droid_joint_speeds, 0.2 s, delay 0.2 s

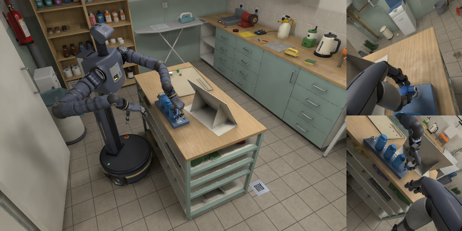R joints 125 89 -115 111 115 -68 -36, 432 -363 1093, 0 0 -100, 56 83 0, 96, tips 15 -12 123, 21 106 124, 4 106 125, -13 107 122, -28 104 102. L joints 76 2 -83 68 50 -64 47, 624 -113 951, -3 -1 -100, -91 41 2, 15, tips 15 -31 124, 24 -61 125, 6 -62 125, -10 -43 56, -22 -42 51. Torso joints 729. Base. Camera 994 -1260 1930, -26 73 -63, 96 29 -5

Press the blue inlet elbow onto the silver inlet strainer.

[0.00, 0.01, 0.00, 0.01, 0.00, 0.00, 0.00, 0.00, 0.000, 0.000, 0.000, 0.000, 0.000, 0.000, 0.000, 0.000, 0.000, 0.000, 0.000, 0.000, 0.000, 0.000, 0.000, 0.00, 0.00, 0.00, 0.00, 0.00, 0.00, 0.00, 0.99, 0.000, 0.000, 0.000, 0.000, 0.000, 0.000, 0.000, 0.000, 0.000, 0.000, 0.000, 0.000, 0.000, 0.000, 0.000, 0.000, 0.000, 0.000, 0.00]
